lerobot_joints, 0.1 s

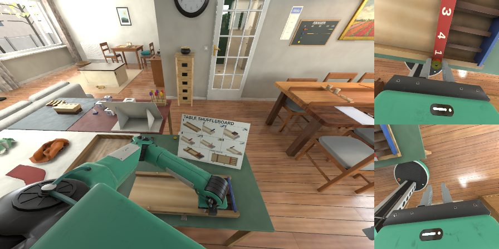R joints 62 79 -50 135 95 -102 31, 385 -358 340, 0 1 -100, 40 -92 -1, 24. L joints 54 24 -92 122 -127 93 120, 340 27 74, -1 1 -100, 38 -92 -1, 29. Torso joints 739. Base. Head 26 40. Camera 131 35 739, 69 33 -65, 43 -90 0
{"right_j1.pos": 62.4, "right_j2.pos": 79.3, "right_j3.pos": -50.2, "right_j4.pos": 135.1, "right_j5.pos": 95.5, "right_j6.pos": -102.0, "right_j7.pos": 31.3, "right_grip.pos": 22, "left_j1.pos": 53.6, "left_j2.pos": 24.2, "left_j3.pos": -92.2, "left_j4.pos": 121.7, "left_j5.pos": -126.9, "left_j6.pos": 93.4, "left_j7.pos": 119.6, "left_grip.pos": 26, "t1.pos": 738.9, "forward.pos": 0.0, "left.pos": 0.0, "turn_left.pos": 0.0, "pan.pos": 25.7, "tilt.pos": 40.2}

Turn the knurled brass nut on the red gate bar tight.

{"right_j1.pos": 62.4, "right_j2.pos": 79.3, "right_j3.pos": -50.2, "right_j4.pos": 135.1, "right_j5.pos": 95.5, "right_j6.pos": -102.0, "right_j7.pos": 31.3, "right_grip.pos": 22, "left_j1.pos": 53.5, "left_j2.pos": 24.1, "left_j3.pos": -92.2, "left_j4.pos": 121.7, "left_j5.pos": -126.9, "left_j6.pos": 93.4, "left_j7.pos": 119.6, "left_grip.pos": 0, "t1.pos": 738.9, "forward.pos": 0.0, "left.pos": 0.0, "turn_left.pos": 0.0, "pan.pos": 25.6, "tilt.pos": 40.1}
